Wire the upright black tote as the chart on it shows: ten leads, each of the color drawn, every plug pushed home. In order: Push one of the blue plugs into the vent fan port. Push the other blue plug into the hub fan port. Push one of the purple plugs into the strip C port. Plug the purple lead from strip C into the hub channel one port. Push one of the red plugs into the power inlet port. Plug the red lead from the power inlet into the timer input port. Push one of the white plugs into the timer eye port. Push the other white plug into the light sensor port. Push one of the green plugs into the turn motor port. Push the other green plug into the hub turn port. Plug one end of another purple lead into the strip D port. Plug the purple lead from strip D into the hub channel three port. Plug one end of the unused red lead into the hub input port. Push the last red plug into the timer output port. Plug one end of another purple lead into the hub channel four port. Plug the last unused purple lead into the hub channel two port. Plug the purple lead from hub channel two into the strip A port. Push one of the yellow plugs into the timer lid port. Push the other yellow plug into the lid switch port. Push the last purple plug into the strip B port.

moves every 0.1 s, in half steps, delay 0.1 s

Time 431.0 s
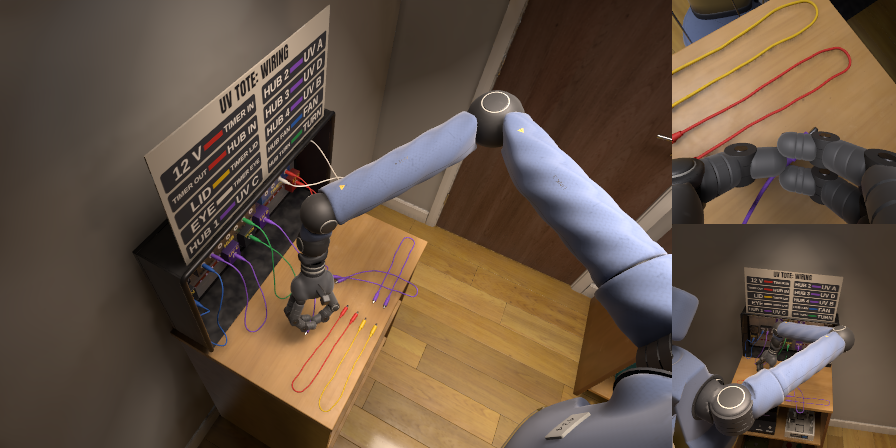C552 R501771375502593463407488465000t500490658i515504658m485507660e593644438

hold
R499474496502502500500e502484501
R500448498504508501500e516466506
R498428500509524504500e536462512
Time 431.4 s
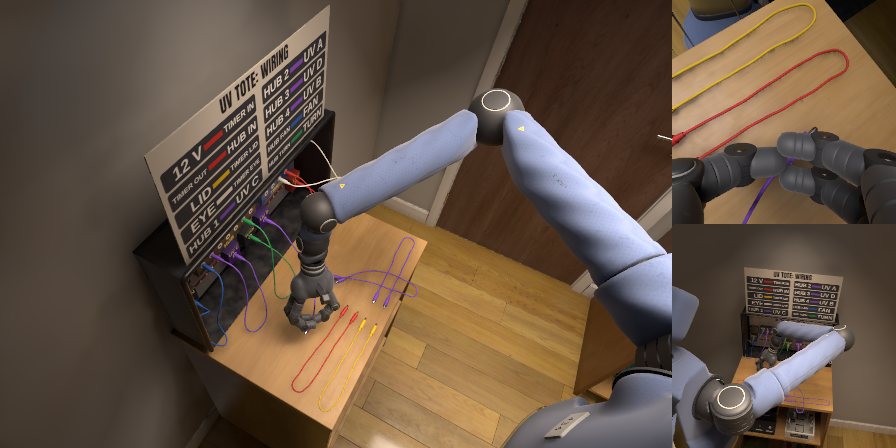C552 R500768375502593463407488466000t500490658i515504659m485507660e593643438

R493420506514540505500e545466514
R482422517515552509500e549470515
R467430531516558513500
R458446539514562515500
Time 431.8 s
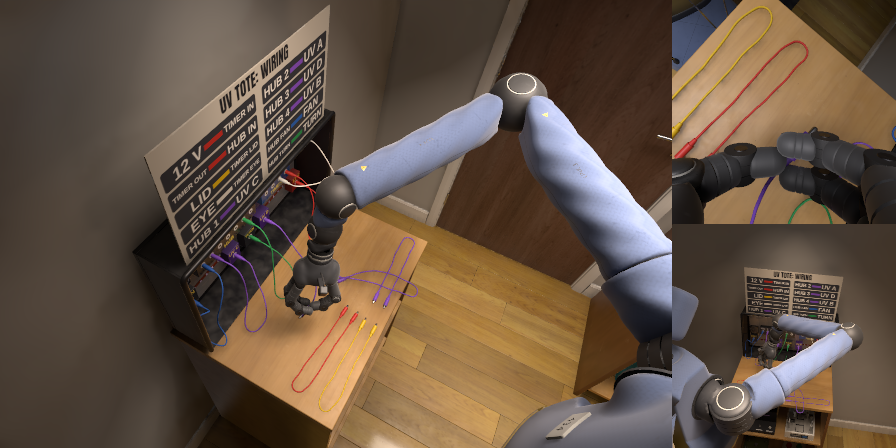C552 R497752378487596474401485495000t500490658i515504659m485507660e602635440

R455456542513566517500
R457460542509566520500e531500509
R457458542506566525500e529502507
R457460542503564528500e527510508
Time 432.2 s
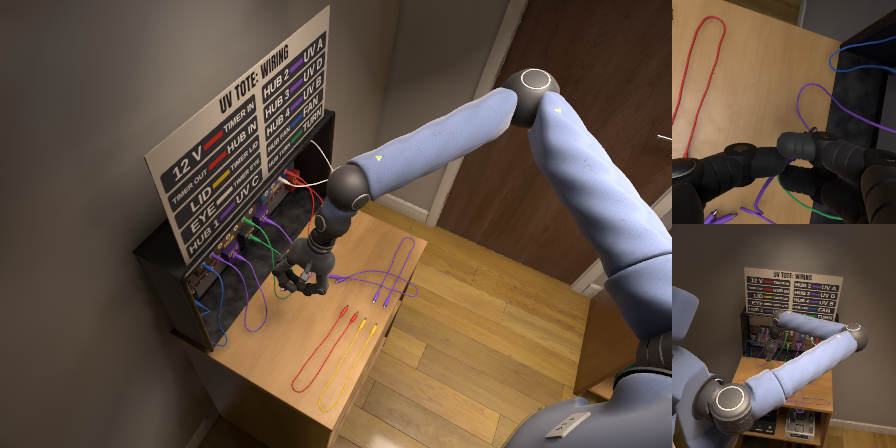C552 R487743389467594493413472540000t500490658i515504659m485507660e608633442

R455462542501562531500e520516507
R451468543499560531500e512522505
R447474542498556532500e510546506
R452488532497540528500e511594510
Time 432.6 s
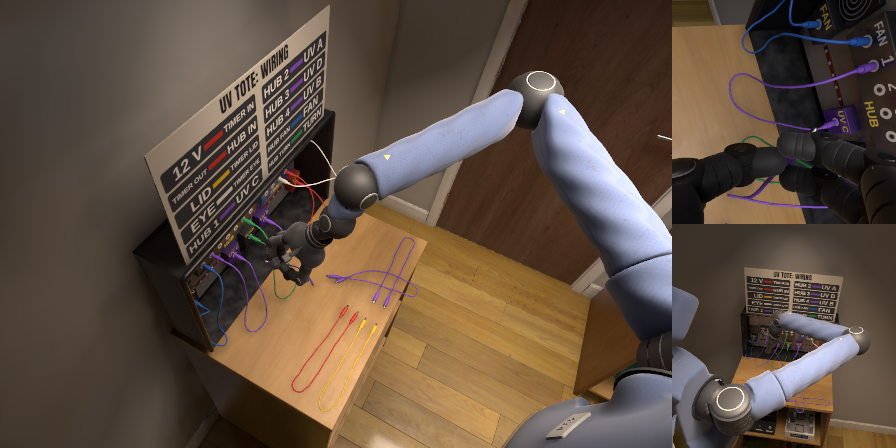C552 R477735399449585512447457573000t500490658i515504659m485507660e611635443

R462502522499526519500e511626510
R469508518500520515500e509630504
R469508518500518515500e507616496
R469512516500518515500e504612491
